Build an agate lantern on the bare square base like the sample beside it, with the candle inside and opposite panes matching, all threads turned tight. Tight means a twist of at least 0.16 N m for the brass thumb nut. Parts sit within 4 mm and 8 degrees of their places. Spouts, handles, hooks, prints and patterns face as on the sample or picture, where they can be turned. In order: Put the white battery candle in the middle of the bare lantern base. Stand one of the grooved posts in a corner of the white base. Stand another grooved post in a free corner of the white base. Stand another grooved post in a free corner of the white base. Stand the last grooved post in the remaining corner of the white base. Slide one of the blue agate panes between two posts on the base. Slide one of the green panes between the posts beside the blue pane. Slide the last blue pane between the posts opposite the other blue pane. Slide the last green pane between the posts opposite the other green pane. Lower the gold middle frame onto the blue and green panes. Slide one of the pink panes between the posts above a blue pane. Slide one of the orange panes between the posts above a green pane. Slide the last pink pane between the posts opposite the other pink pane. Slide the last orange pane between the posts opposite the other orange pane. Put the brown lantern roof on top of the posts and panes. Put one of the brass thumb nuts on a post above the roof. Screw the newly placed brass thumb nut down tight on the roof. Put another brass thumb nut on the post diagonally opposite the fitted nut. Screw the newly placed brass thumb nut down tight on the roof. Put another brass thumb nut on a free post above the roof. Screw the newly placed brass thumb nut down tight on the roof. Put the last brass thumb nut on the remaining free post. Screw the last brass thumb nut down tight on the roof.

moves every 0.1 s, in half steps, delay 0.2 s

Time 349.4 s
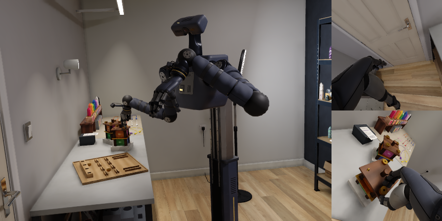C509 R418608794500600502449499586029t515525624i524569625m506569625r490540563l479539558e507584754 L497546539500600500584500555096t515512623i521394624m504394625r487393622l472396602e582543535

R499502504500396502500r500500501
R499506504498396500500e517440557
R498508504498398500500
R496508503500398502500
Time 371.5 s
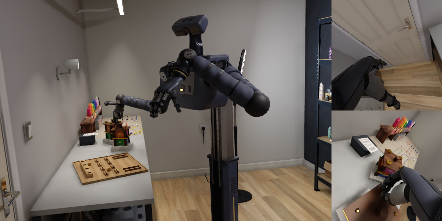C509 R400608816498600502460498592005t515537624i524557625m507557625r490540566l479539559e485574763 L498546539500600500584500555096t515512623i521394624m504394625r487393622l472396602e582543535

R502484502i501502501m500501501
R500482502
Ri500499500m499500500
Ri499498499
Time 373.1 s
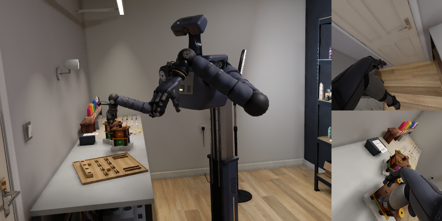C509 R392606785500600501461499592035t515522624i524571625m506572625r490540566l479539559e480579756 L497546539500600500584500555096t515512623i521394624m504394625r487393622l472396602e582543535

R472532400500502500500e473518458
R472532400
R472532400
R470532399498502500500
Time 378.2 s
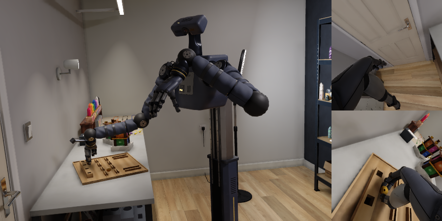C509 R371644712499600502467498594017t515530624i524564626m506561625r490541558l479539553e457585711 L497546539500600500584500555096t515512623i521394624m504394625r487393622l472396602e582543535

R520446563500466500500r500502499l500501499
R523452573498452500500
R523460575498446500500t501511498i499493498l500501499
R521466569500444500500
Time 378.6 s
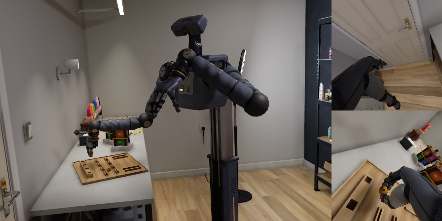C509 R374632723499600502448498586017t515531624i524564626m506560624r490542556l478541552e467587729 L497546539500600500584500555096t515512623i521394624m504394625r487393622l472396602e582543535

R522470567500444500500
R522470565500444500500
R522468565500444500500
R522468567500444500500
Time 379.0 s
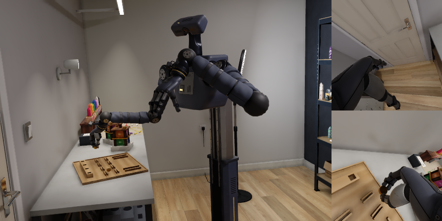C509 R379625738499600501418498557016t515531624i524564626m506561624r490543556l478541551e479582751 L497546540500600500584500555096t515512623i521394624m504394625r487393622l472396602e582543535

R522470567500444500500e542432586
R522470567498444500500
R522470567498444500500
R522468567500444500500
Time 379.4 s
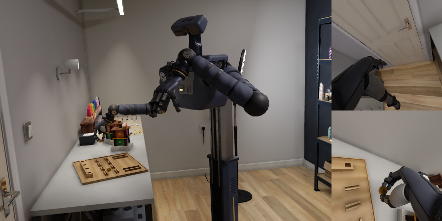C509 R384618753498600501401498517016t514531624i524564626m506561624r490543556l478541551e488568770 L497545540500600500584500555096t515512623i521394624m504394625r487393622l472396602e582543535

R522468567500444500500
R520470565500444500500e503466521
R520470565500444500500e491482509
R522470565498442500500
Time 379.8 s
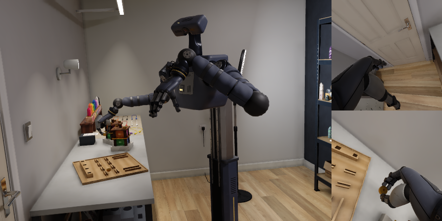C509 R388611768498600500403499475016t514531624i524564626m506561624r490543556l478541551e491556778 L497546539500600500584500555096t515512623i521394624m504394625r487393622l472396602e582543535

R523466571500442500500
R523466575500446500500
R523472573500458500500t503511497i499492498m500498500
R522480565500472500500
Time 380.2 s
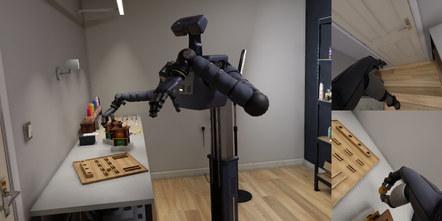C509 R393604783498600499422498437016t514531624i524564626m506561624r490543556l478541551e484551779 L497546539500600500584500555096t515512623i521394624m504394625r487393622l472396602e582543535

R518496549502486498500
R510508530502494498500
R504508513
hold
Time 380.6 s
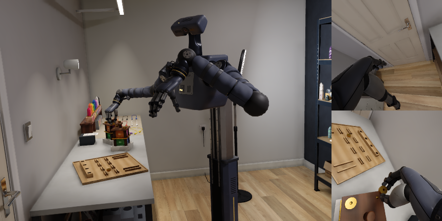C509 R397602796499600498435498424016t515531624i524564626m506561625r490543556l478541551e478547779 L497546540500600500584500555096t515512623i521394624m504394625r487393622l472396602e582543535

hold
R498510502499500496500
R496516503497500494500
R494518503497500496500
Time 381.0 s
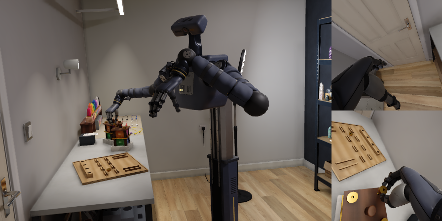C509 R397603797499600499435498424016t515531624i524564626m506561625r490543556l478541551e476547778 L497546539500600500584500555096t515512623i521394624m504394625r487393622l472396602e582543535

R496518503498500498500
R500516502
R502510500
R502508500
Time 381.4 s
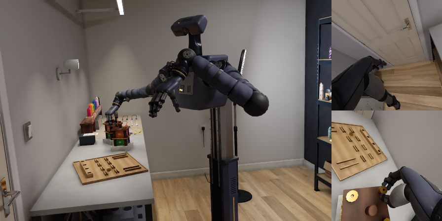C509 R397607798503600496435499424016t515531624i524564626m506561625r490543556l478541551e472546777 L497546540500600500584500555096t515512623i521394624m504394625r487393622l472396602e582543535

R502510500
R500510500
R498508500
R500504500
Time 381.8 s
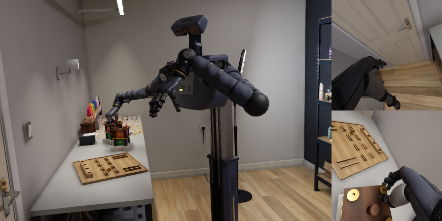C509 R397609798502600496435499424016t515531624i524564626m506561625r490543556l478541551e471547776 L497546539500600500584500555096t515512623i521394624m504394625r487393622l472396602e582543535

hold
hold
hold
R502504500500526498500
R504504501500554498500
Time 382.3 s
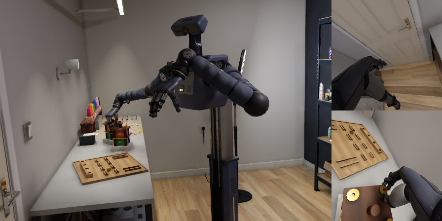C509 R397609797502600496435499424016t515531624i524564626m506561625r490543556l478541551e471547776 L497546539500600500584500555096t515512623i521394624m504394625r487393622l472396602e582543535

R508504503500574500500e602522523
R510504503502584502500
R510504503502586502500e590516509
R506502499500584502500e568536490
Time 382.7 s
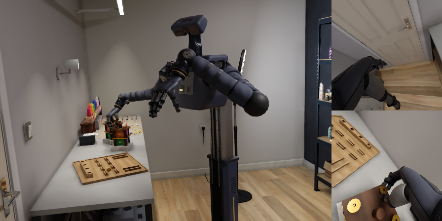C509 R397609798502600496410500457016t515531624i524564626m506561625r490543556l478541551e490551780 L497546539500600500584500555096t515512623i521394624m504394625r487393622l472396602e582543535

R504502499500584502500e546562472
R504502499500584500500e527564465
R504502499502584500500
R504504497502590498500
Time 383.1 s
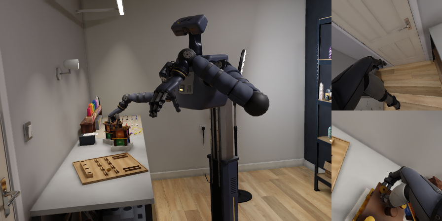C509 R398609798498600497402499519016t515532624i524564626m506561625r490543556l478541551e500562776 L497546539500600500584500555096t515512623i521394624m504394625r487393622l472396602e582543535

R504502497502598498500
R502502496502602498500
R503502494500604498500
R501502494500604498500
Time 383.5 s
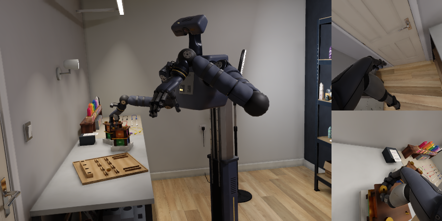C509 R399609797497600500436499577016t515532624i524564626m506561625r490543556l478541551e494571768 L497546539500600500584500555096t515512623i521394624m504394625r487393622l472396602e582543535

R501502494501602496500
R501502496501590496500
R501502496500574498500e425490470
R501500496500546498500
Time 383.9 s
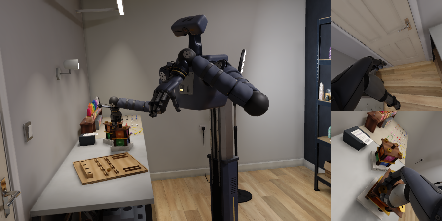C509 R399609796498600502508499600016t516532624i524564626m506561625r490543556l478541551e475574759 L497546539500600500584500555096t515512623i521394624m504394625r487393622l472396602e582543535

R502502498500518498500
hold
hold
R500500500498496498500t501509497
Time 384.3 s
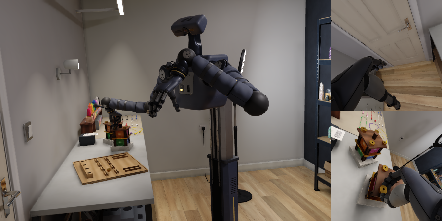C509 R399609796499600503535498593016t516532624i524564626m506561625r490543556l478541551e469573757 L497546540500600500584500555096t515512623i521394624m504394625r487393622l472396602e582543535

R500502500498494498500t500504499i499496499m500499500
R500502500498492500500t500499500i500501500m500501500
R500500500498492500500t500498500i500502500m500502500
R500500500498492500500t500497500i500503500m500504500
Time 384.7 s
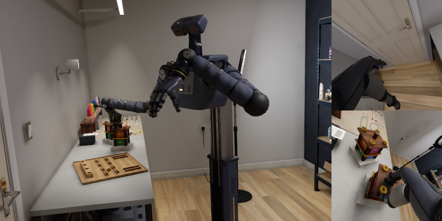C509 R399609796500600502533498594017t516531624i524565626m506561625r490543556l478541551e470573757 L497546539500600500584500555096t515512623i521394624m504394625r487393622l472396602e582543535

R500500500500490500500t500496500i500504500m500505500
R500496500500480500500t500497500
R502490500500462502500i500501500m500503500r500499502l501499502
R504496502502434502500t499499500i500499499r500498506l501498505
